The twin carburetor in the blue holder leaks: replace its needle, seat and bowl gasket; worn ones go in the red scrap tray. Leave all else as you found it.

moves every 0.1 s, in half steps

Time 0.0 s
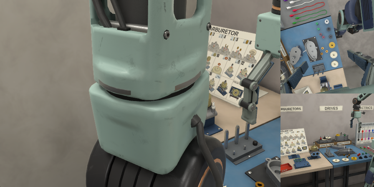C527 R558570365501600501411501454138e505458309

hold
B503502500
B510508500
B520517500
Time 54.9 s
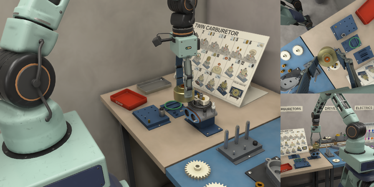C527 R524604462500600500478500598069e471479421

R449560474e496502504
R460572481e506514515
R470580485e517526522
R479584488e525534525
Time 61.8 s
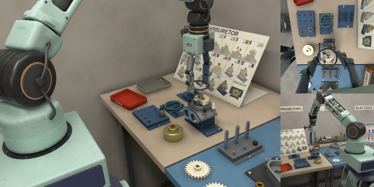C527 R539605474500600500572499569074e473493436

R430488556500468500500
R417498568500464500500
R415502570498462500500
R415506568498462500500
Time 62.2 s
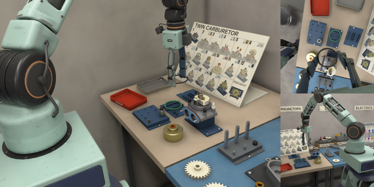C527 R521604489501600500551500586074e464491439

R415508568500462502500
R417510568502464502500
R417514570500464500500
R417518568500462500500
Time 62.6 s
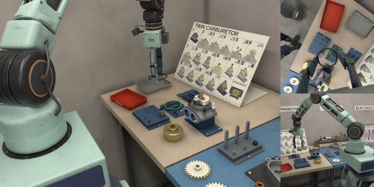C527 R502607504500600499525500597074e456493444

R417522568500462502500
R419528566502462502500
R421534565502462500500
R423544563500464500500
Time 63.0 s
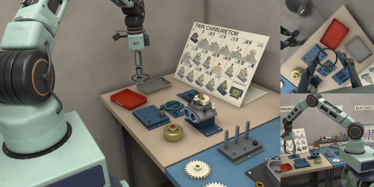C527 R484613518500600500496500600074e450499450

R430554558500464500500
R439570549502464502500
R454578538502464502500
R472572523502470500500
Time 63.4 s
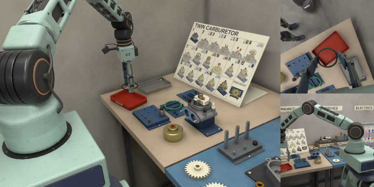C527 R472629528500600499469501595074e447511457

R485558512502480500500
R496530502502490502500
R500508500
hold
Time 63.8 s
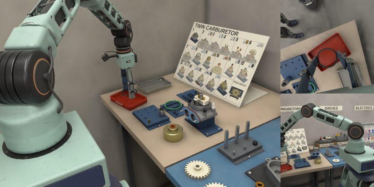C527 R471635529500600500463500593074e448517460

hold
hold
R495510507
R489520511
R491532509500502498500
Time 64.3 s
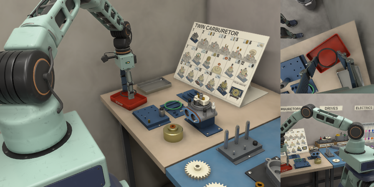C527 R470637530500600500463500593074e447519460

R496536502
R500532500500500500500
R500524500
R500512500
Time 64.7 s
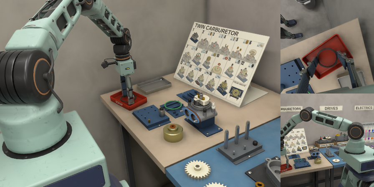C527 R469643531500600500463500593074e447524462

hold
R500502500
hold
R500502500500500500508
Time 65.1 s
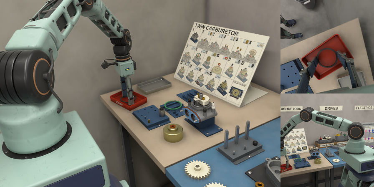C527 R469644531500600500463500593074e447524462

hold
hold
hold
hold
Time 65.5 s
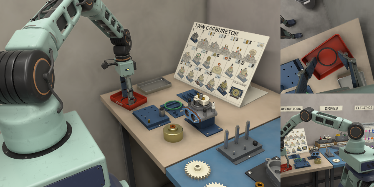C527 R469644531500600500463500593082e447524462

hold
R500478500
R502454498500502500460
R509430491502516502460
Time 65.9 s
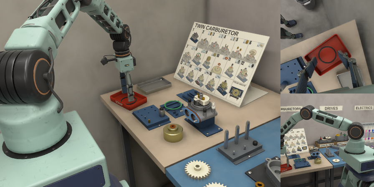C527 R470637530500600500465500594079e447520461

R520418482504530502460
R536414466506538501460
R549424450506540501460
R562438441506542501461
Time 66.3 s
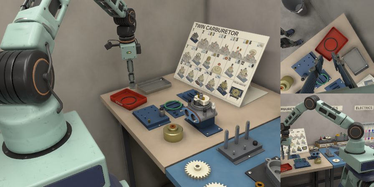C527 R479620522500600506493494600027e447503453

R567452434506542499500e523436453
R570464429506540499500e523444453
R574470427506540499500
R576476427506542497500
